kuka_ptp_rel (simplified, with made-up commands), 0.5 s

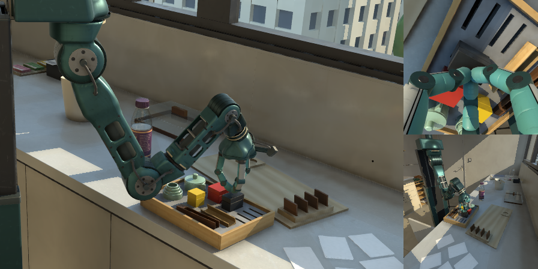R joints 3 20 118 18 -102 160, 490 14 960, -2 -1 -100, -89 -45 2, 0, tips 0 -7 150, 7 4 149, -7 4 149. Torso joints 695. Base. Camera -145 -1353 1663, 34 87 -35, 94 -34 7

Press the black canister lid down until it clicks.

PTP_REL {A1 0.10, A2 -1.13, A3 -1.04, A4 -0.07, A5 1.99, A6 -0.74}
GRIP(8.3)
SET_thumb({thumb_x 0.0, thumb_y -0.4, thumb_z 0.0})
SET_index({index_x -0.3, index_y -0.6, index_z 0.2})
SET_middle({middle_x 0.4, middle_y -0.7, middle_z 0.2})
